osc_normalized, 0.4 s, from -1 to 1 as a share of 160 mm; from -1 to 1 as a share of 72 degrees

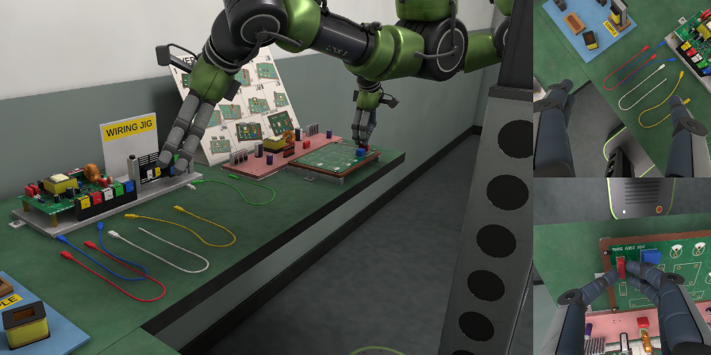R 299 -219 62, 0 9 -100, -2 100 9, 10, tips 0 -13 144, 12 14 147, -12 14 146. L 282 489 214, 30 40 -87, 73 -68 -6, 126, tips 0 75 145, 12 -74 147, -12 -74 147. Base. Camera -206 908 418, 56 -74 -37, -80 -60 1

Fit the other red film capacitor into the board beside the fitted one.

[0.395, 0.108, 0.064, -0.027, -0.032, 0.482, 0.78, 0.000, -0.021, 0.008, 0.000, 0.019, 0.001, 0.000, 0.015, 0.001, -0.002, -0.001, 0.001, 0.000, 0.000, 0.000, -1.00, 0.000, 0.000, 0.000, 0.000, 0.000, 0.000, 0.000, 0.000, 0.000, 0.000, 0.000, 0.000]
